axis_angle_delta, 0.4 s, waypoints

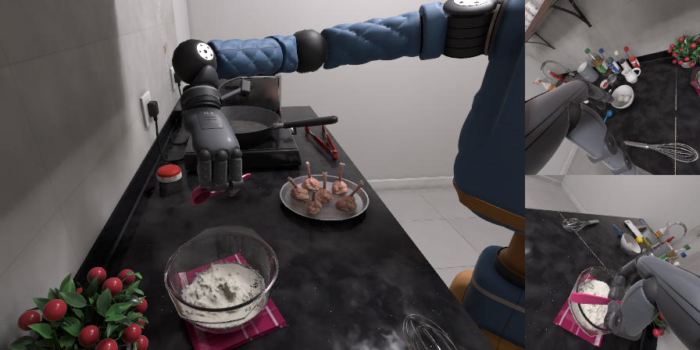R 553 -445 160, 11 2 -99, 45 89 7, 0, tips 17 35 107, 24 50 107, 6 44 66, -13 42 58. L 520 -58 368, 0 0 -100, -100 0 0, 96, tips 17 13 122, 29 -106 123, 6 -107 125, -18 -107 121. Camera 852 -101 429, -67 -58 -46, -65 76 -1

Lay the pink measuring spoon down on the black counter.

right position: -5.3 -4.4 -2.6; rotation: 0.99 -0.12 -0.02 15.2; gripper: 0.0; thumb: 0.1 0.3 -0.2; index: 0.0 -0.1 0.0; middle: 0.0 0.0 0.0; ring: 0.0 -0.1 0.1
left position: 0.0 0.0 0.0; rotation: -0.63 -0.77 0.03 0.1
